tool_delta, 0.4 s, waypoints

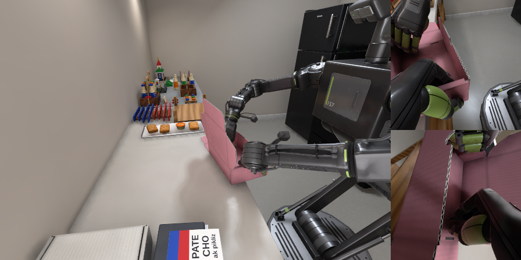R 93 452 709, -44 90 2, -10 -2 -100, 0, tips 13 43 124, 20 55 125, 4 54 125, -12 54 121, -28 55 108. L 223 443 544, 49 86 15, 29 0 -96, 4, tips 13 -38 123, 18 -56 125, 3 -57 125, -12 -59 120, -28 -57 109. Base. Camera 1312, -2 44 90, 100 5 0

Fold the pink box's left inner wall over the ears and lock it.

R509495515503502499500t507535480i499480490m501490495r500495498l500500500 L493501511500505499496t508466482i502520491m501508496r500503499l501501500 B500499500
